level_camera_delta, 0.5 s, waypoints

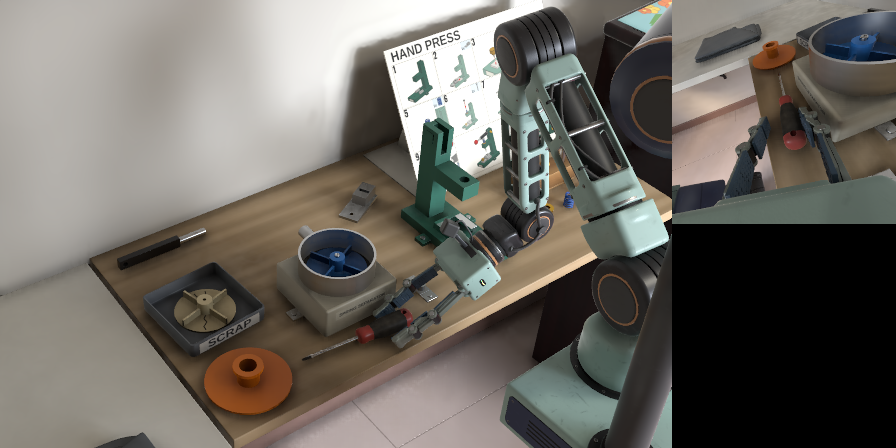R 137 1143 1167, -76 53 -38, -45 0 89, 52. Base. Camera 1949, 2 63 78, 100 -3 0

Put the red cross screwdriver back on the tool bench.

R497494500530501440500 B500500500
